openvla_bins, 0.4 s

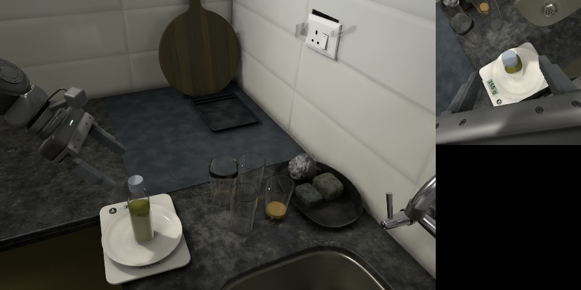R -193 38 665, 69 58 44, 3 58 -81, 91. Camera 1488, 1 -81 -58

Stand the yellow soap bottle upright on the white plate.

127 126 126 129 128 128 218
